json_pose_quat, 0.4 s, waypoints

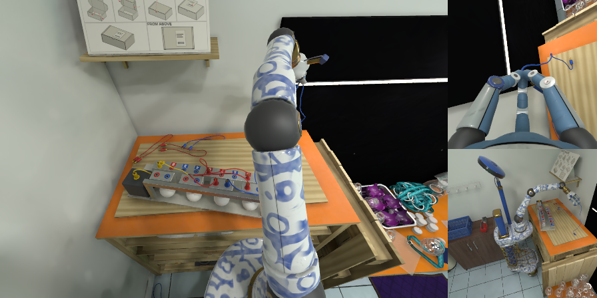R 692 -191 1290, 49 -61 -63, -38 50 -78, 0, tips 0 -5 148, 5 5 149, -6 4 149. Base. Head -3 46. Camera 21 147 1598, 70 -3 -72, -5 -100 0
{"arm": {"position": [0.692, -0.191, 1.290], "rotation": [0.145, -0.293, 0.854, -0.406], "gripper": 0.000, "thumb": [0.000, -0.005, 0.148], "index": [0.005, 0.005, 0.149], "middle": [-0.006, 0.004, 0.149]}, "base": [0.000, 0.000, 0.000], "head": [-0.049, 0.798]}

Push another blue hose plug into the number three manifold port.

{"arm": {"position": [0.691, -0.189, 1.288], "rotation": [0.144, -0.291, 0.855, -0.405], "gripper": 0.015, "thumb": [0.000, 0.011, 0.138], "index": [-0.016, -0.009, 0.133], "middle": [0.015, -0.008, 0.134]}, "base": [0.000, 0.000, -0.001], "head": [-0.063, 0.800]}
